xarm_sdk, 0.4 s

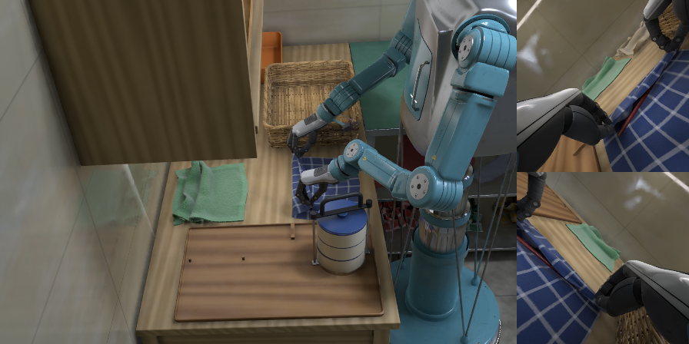R 420 -129 36, 16 3 -99, 98 14 17, 0, tips 14 49 120, 19 55 125, 4 55 124. L 402 91 40, 16 -2 -99, -98 14 -17, 0, tips 17 -43 123, 22 -56 125, 5 -51 122. Base. Camera 434 1413 1221, 6 -78 -63, -100 -2 -7
right.set_servo_cartesian([419.7, -129.4, 36.3, 170.4, -0.2, 97.9])
right.set_gripper_position(0)
right.move_thumb(14.2, 48.7, 120.4)
right.move_index(19.1, 54.6, 125.1)
right.move_middle(3.8, 54.6, 124.1)
left.set_servo_cartesian([402.3, 90.8, 40.0, -170.5, 0.2, -98.3])
left.set_gripper_position(0)
left.move_thumb(17.2, -43.2, 122.9)
left.move_index(21.7, -56.2, 125.2)
left.move_middle(4.6, -50.7, 122.4)
base.move(0.0, 0.0, 0.0)

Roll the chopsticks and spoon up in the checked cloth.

right.set_servo_cartesian([412.5, -129.1, 29.2, 170.3, -0.1, 97.9])
right.move_thumb(18.0, 62.9, 113.6)
right.move_index(19.4, 39.1, 118.4)
right.move_middle(4.4, 48.4, 121.0)
left.set_servo_cartesian([393.5, 91.6, 31.7, -170.4, 0.2, -98.3])
left.move_thumb(18.2, -63.8, 113.2)
left.move_index(20.1, -39.5, 117.9)
left.move_middle(4.8, -48.5, 121.1)
